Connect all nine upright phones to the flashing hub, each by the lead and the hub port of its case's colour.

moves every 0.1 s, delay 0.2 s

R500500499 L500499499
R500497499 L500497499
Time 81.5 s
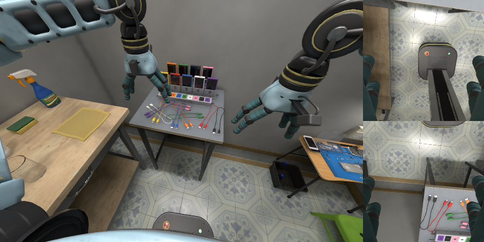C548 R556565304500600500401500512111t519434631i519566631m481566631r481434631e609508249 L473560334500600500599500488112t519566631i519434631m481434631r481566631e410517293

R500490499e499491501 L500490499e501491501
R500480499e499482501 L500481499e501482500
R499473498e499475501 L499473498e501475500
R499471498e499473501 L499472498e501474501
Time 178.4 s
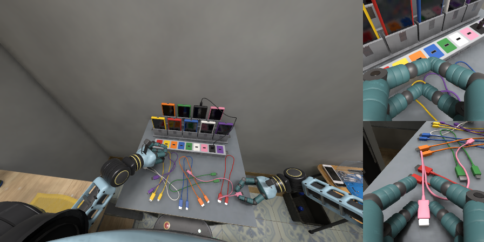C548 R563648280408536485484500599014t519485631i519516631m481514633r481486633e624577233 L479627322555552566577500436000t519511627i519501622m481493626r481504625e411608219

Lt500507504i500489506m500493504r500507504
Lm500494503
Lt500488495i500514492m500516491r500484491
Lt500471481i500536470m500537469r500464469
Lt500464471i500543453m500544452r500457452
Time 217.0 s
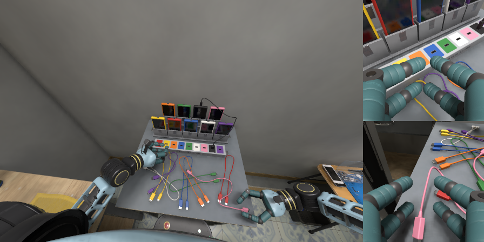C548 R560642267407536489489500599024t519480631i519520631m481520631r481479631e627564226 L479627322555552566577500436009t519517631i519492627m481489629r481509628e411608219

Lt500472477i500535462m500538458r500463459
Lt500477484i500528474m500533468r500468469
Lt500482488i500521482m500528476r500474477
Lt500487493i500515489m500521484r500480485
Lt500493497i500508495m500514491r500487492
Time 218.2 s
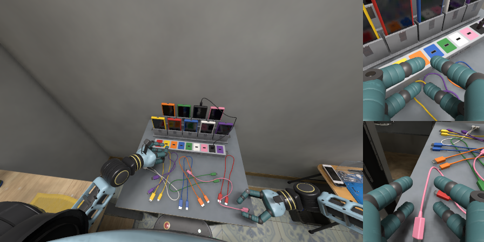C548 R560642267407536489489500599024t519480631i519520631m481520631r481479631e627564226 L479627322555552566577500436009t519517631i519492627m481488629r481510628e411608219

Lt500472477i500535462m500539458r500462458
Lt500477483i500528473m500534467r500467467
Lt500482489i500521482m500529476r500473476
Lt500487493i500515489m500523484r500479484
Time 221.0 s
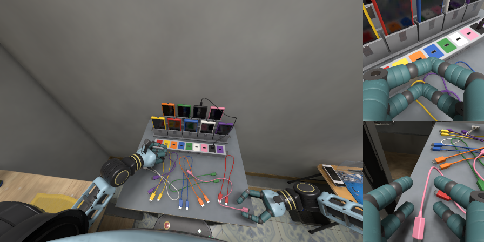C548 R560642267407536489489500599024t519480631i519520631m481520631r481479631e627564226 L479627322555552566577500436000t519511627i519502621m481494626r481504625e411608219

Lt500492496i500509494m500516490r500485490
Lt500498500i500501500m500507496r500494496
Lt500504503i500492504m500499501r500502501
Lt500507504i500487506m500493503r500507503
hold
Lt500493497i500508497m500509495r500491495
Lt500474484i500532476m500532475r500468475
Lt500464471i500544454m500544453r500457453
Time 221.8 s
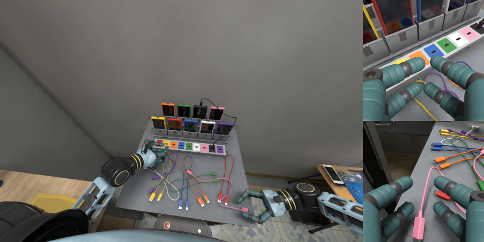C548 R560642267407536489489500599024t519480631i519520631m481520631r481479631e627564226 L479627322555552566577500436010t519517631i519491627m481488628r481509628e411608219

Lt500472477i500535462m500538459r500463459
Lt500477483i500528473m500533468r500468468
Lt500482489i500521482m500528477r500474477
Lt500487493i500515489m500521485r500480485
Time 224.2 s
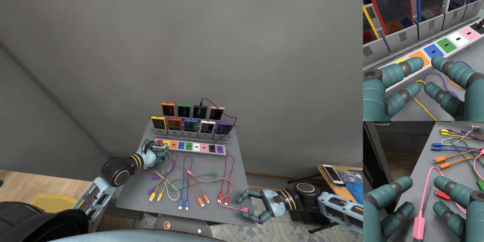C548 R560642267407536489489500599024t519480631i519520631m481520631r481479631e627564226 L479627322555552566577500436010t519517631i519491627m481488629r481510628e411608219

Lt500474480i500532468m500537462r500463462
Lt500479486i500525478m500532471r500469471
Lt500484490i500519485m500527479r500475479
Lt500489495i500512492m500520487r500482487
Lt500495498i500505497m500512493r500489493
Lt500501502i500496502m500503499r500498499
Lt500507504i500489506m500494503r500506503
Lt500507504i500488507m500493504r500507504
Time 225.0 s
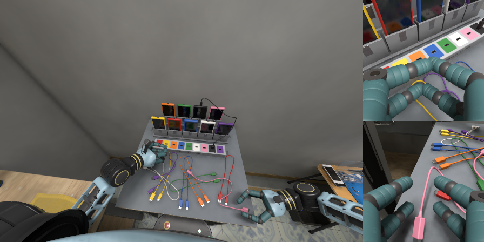C548 R560642267407536489489500599024t519480631i519520631m481520631r481479631e627564226 L479627322555552566577500436000t519511628i519501622m481493626r481505625e411608219

Lt500501501i500496503m500499501r500501501
Lt500481489i500523485m500524483r500476483
Lt500466476i500541462m500541461r500459461
Lt500467474i500540458m500540456r500461456
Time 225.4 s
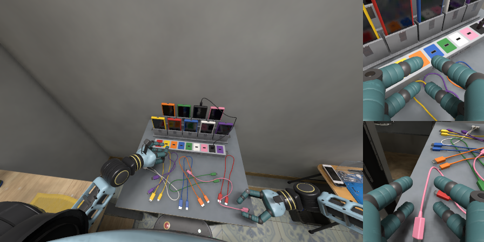C548 R560642267407536489489500599024t519480631i519520631m481520631r481479631e627564226 L479627322555552566577500436000t519512629i519496625m481493627r481505626e411608219

Lt500474481i500532469m500535465r500465465
Lt500479486i500525478m500530473r500471473
Lt500484490i500519485m500524481r500477481
Lt500489494i500512491m500517488r500484488
Lt500495498i500504497m500509494r500491494
Lt500501501i500496502m500501500r500499500
Lt500508504i500487506m500493504r500508505
hold
Lt500502501i500495503m500497501r500503502
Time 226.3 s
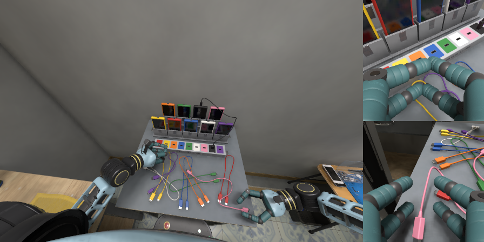C548 R560642267407536489489500599024t519480631i519520631m481520631r481479631e627564226 L479627322555552566577500436000t519512628i519499623m481492626r481505625e411608219

Lt500481491i500523486m500524485r500477485
Lt500467477i500541464m500541463r500459462
Lt500466473i500541456m500541455r500459454
Lt500473480i500533467m500536464r500464463
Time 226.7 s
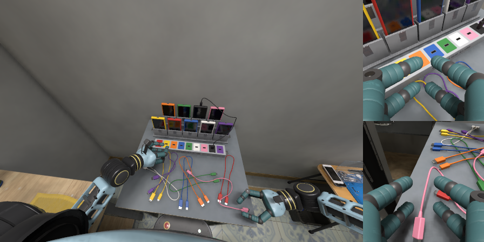C548 R560642267407536489489500599024t519480631i519520631m481520631r481479631e627564226 L479627322555552566577500436000t519509628i519499624m481494626r481504626e411608219

Lt500478485i500526477m500531473r500470472
Lt500483490i500519485m500525481r500476480
Lt500489494i500512491m500518488r500482487
Lt500495498i500505497m500510494r500490494
Lt500501501i500497501m500502499r500498499
Lt500507504i500488506m500493504r500507504
Lt500507504m500493504
Lt500502502i500494504m500497502r500503502
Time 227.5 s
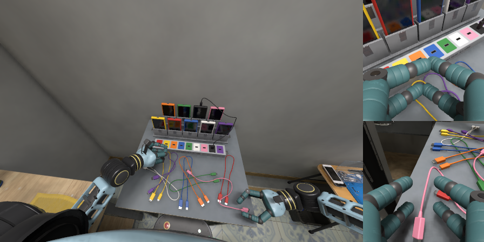C548 R560642267407536489489500599024t519480631i519520631m481520631r481479631e627564226 L479627322555552566577500436000t519512628i519500623m481493626r481505626e411608219

Lt500482490i500522486m500523485r500477484
Lt500467477i500540464m500541463r500460462
Lt500466473i500541456m500541455r500459455
Lt500474480i500533467m500536463r500465463
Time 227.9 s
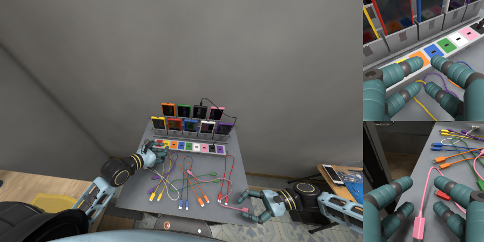C548 R560642267407536489489500599024t519480631i519520631m481520631r481479631e627564226 L479627322555552566577500436000t519509628i519499624m481494626r481504626e411608219

Lt500478485i500526477m500531472r500470472
Lt500483490i500519484m500525480r500476480
Lt500489494i500513491m500518487r500483487
Lt500495498i500505497m500510494r500490494
Lt500501501i500497501m500502499r500498499
Lt500507504i500488506m500493504r500507504
Lt500507503i500488505r500507504
Lt500504502i500492504
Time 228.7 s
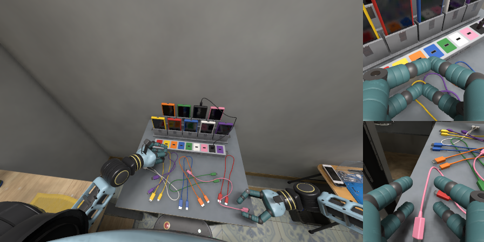C548 R560642267407536489489500599024t519480631i519520631m481520631r481479631e627564226 L479627322555552566577500436000t519512628i519500623m481492626r481505625e411608219

Lt500483492i500520488m500521487r500479487
Lt500468479i500539466m500540465r500461465
R500492501501500500500t500491500i500509500m500509500r500491500 L504499494501503502500t500473482i500534472m500535471r500465471
R500479502503500500500 L511498485502508505500t500491495i500511493m500516490r500486491
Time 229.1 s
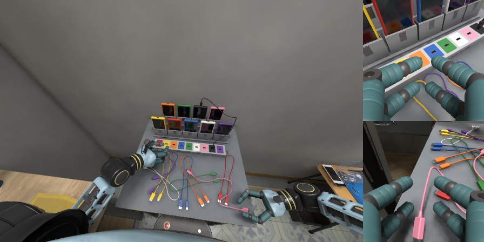C548 R560642267407536489489500599024t519480631i519520631m481520631r481479631e627564226 L479627322555552566577500436000t519509628i519499624m481493626r481504626e411608219

R502469508511498502500 L525497476504515509500t500508503i500485506m500491503r500511504
R505464516523495504500r500497500 L541499469506520511500t500514505i500475508m500481506r500521506
R509465523533493505500 L554500465507522512500t500514504m500482505
R513469528539492506500 L561501464507522511500t500508502i500485504m500488503r500514503
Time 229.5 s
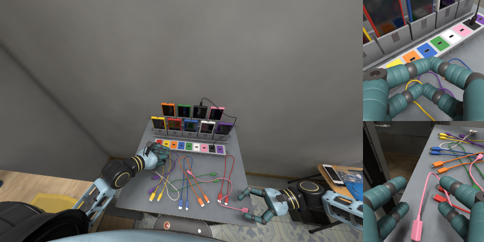C548 R560635269407536491488493599041t519471631i519528631m481528631r481471631e628558225 L484626317558554562569507428000t519512629i519497624m481492627r481507626e410608220

R516473531542492505500 L563502462506521510500t500502500m500496501r500505501
R519476532543492505500 L563502462506520509500t500499500i500499501m500500501r500500501
R521478532543492504500 L563503461506520508500t500498500i500501501m500502500r500498500e529516513
R522481531543493503500 L562503460506520507500t500498500i500502501m500502500e531514513
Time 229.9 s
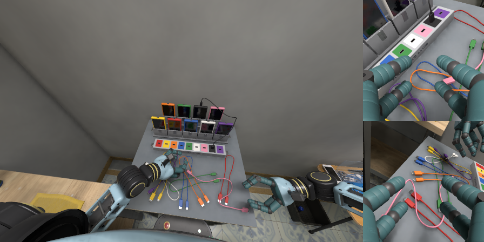C548 R565625278406533498481451585042t519471631i519529631m481529631r481471631e628555225 L504627304564557551549521415028t519523632i519478630m481477631r481523631e418613223

R523483531543493502500 L561504459506519506500t500498500m500502500r500498500e532512511
R523485531543494501500 L561504458506519506500m500502500r500498500
R523487530544494500500 L560505457507519505500i500501500
R523489528544495499500 L560506456507519505500t500499500i500501500
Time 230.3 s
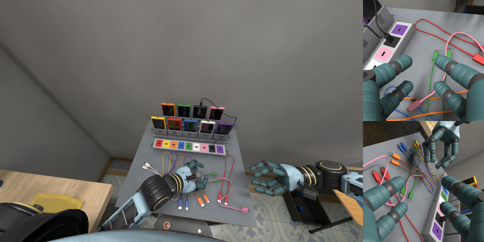C548 R573619289404529505477416549042t519471631i519529631m481529631r481471631e628557226 L525628291569560541527531409025t519521632i519479631m481479631r481521631e428617227

R523491527544495498500e498517503 L559508456507520504500m500501500r500499500
R522493526543496497500e498518505 L558510455507520504500i500501500
R520497524543496497500e497520506 L555514454508521504500t500499499i500501500m500501500r500499500
R518500524543497496500e496522506 L553520453509523504500r500499500
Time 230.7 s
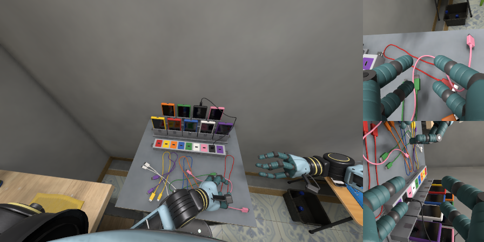C548 R581615300404526512474403499042t519471631i519529631m481529631r481471631e627562228 L545631277573561531506540408023t519520632i519480631m481480631r481520631e440619229

R513504522538497496500e494528508 L544525461508521503500
R509509520529498496500e491533506 L531529475506516502500
R505509515518499498500 L518525488503510500500
R502506509 L508516495
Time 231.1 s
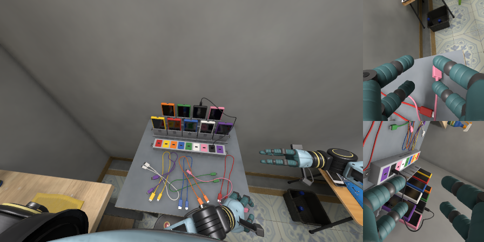C548 R587615308404522519472415455042t519471631i519529631m481529631r481471631e625571230 L562638263576562519482548414021t519519631i519481631m481481631r481519631e448620233

hold
R499500500501501499500 L500502498500501500500
L499500499
hold
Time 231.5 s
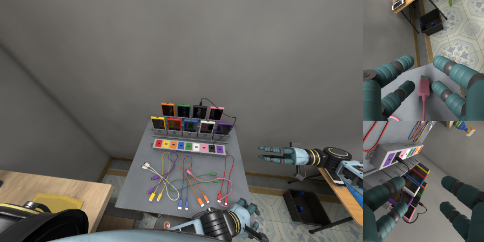C548 R588617311404520521471421445042t519471631i519529631m481529631r481471631e624575231 L566643261577562516477550416021t519519631i519481631m481481631r481519631e449620235

R499499500500500500500
hold
hold
hold
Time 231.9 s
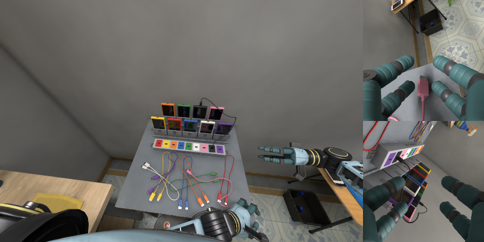C548 R588617311405521522470422445042t519471631i519529631m481529631r481471631e624575231 L566643261577562515476550416021t519519631i519481631m481481631r481519631e449620235

L499501501499499500500
L500503502498499499500
L500505503497499499500
L499505503
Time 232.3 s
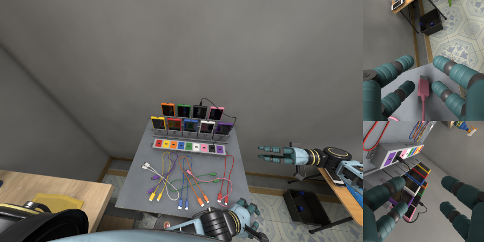C548 R588617311405521522471422445042t519471631i519529631m481529631r481471631e624575231 L566644261577562515477549416021t519519631i519481631m481481631r481519631e449620235

L498506503
L497506503
L497505503
L497504503
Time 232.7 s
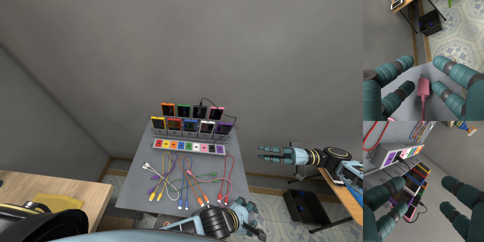C548 R588617311405521522471422445042t519471631i519529631m481529631r481471631e624575231 L565646263577562514478547415021t519519631i519481631m481481631r481519631e449620236

hold
hold
hold
Li500501500m500501500
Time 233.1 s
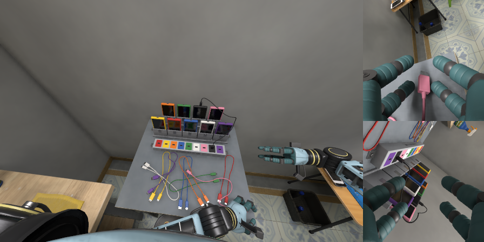C548 R588617311405521522471422445042t519471631i519529631m481529631r481471631e624575231 L565647263577562514478547415021t519519631i519481631m481481631r481518631e449620237

Lt500497500i500504500m500514498r500495500
Lr500486498
Lm500512498
L499500499m500517495r500487498
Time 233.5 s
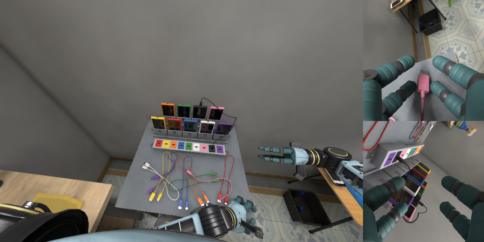C548 R588617311405521522471422445042t519471631i519529631m481529631r481471631e624575231 L565647264577562514478547415017t519517631i519484631m481486631r481516631e449620237

Lm500519493
Lr500489497
Lm500518493
Lr500488496
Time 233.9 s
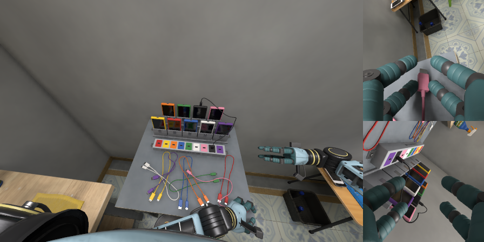C548 R588617311405521522471422445042t519471631i519529631m481529631r481471631e624575231 L565647264577562515478547415014t519516631i519485631m481487632r481514633e449620237

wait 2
L499487499
L498475501502501502500
L492467510509504510500
L483469520518508519500
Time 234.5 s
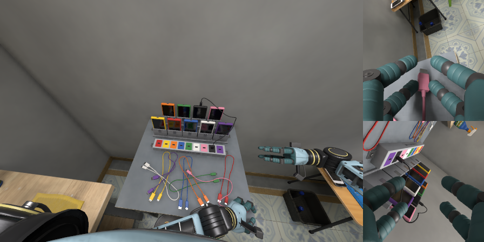C548 R588617311405521522471422445042t519471631i519529631m481529631r481471631e624575231 L565645263577562515478547415014t519516631i519485631m481488632r481516633e449620237

L475475533523512526500
L469481544524514529500
L465486552522515530500
L463488556520515530500
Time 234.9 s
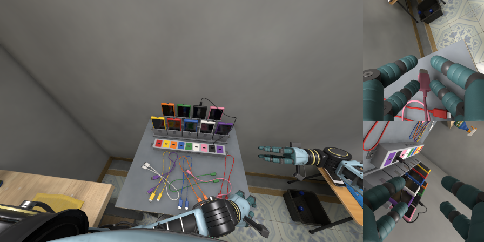C548 R588617311405521522471422445042t519471631i519529631m481529631r481471631e624575231 L559636271564574521459556428014t519516631i519485631m481488632r481516633e453620246

L463490557517516529500e507488554
L463492558515516529500
L463493559513516529500
L463494559511516529500
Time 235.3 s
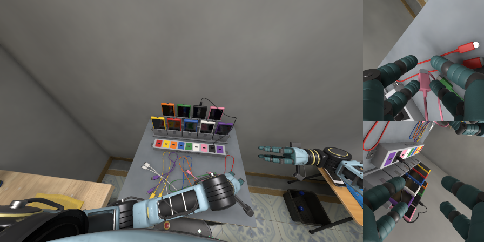C548 R588617311405521522471422445042t519471631i519529631m481529631r481471631e624575231 L547632289542586529430551451014t519516631i519485631m481489632r481516633e455617263

L464495560510517530500
L466497560508517530500
L473502559507517530500
L482508555505516529500
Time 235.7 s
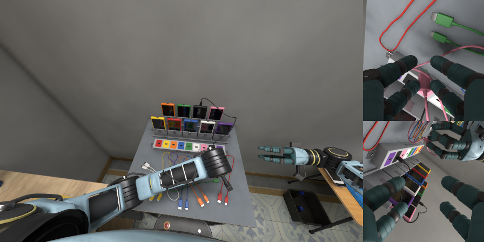C548 R588617311405521522471422445042t519471631i519529631m481529631r481471631e624575231 L535631310518592535408529472014t519516631i519485631m481489632r481516633e455610279

L497514541503511521500
L509516525
L512512510
L507507502501501500500
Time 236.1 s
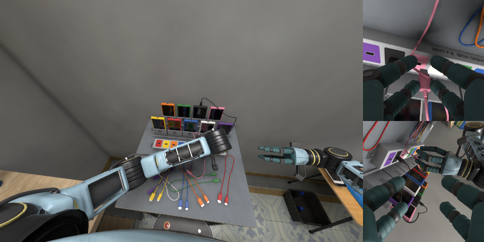C548 R588617311405521522470422445042t519471631i519529631m481529631r481471631e624575231 L529634327496592538401500489014t519516631i519485631m481489632r481516633e460602287

R498499498
hold
hold
hold
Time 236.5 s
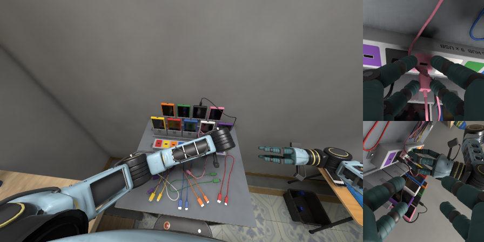C548 R588617311405521522471422445042t519471631i519529631m481529631r481471631e624575231 L532637329495592539401499490014t519516631i519485631m481489632r481516633e462601287

L500500499500499500500
L501500499499496501500
L501500499498494502500
L501500500498493502500
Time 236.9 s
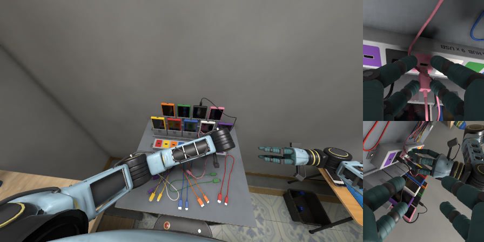C548 R588617311405521522471422445042t519471631i519529631m481529631r481471631e624575231 L532637329494592539401499489014t519516631i519485631m481489632r481516633e462601287

L501500500498493502500
L501500500498493502500
L501501499499494502500
L500503499
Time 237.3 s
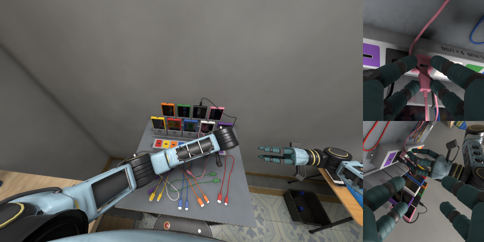C548 R588617311405521522471422445042t519471631i519529631m481529631r481471631e624575231 L533637329489593536402496481014t519516631i519485631m481489632r481516633e466599287

R499499499 L500505499500498501500
L499505499
L499505499
L499505500
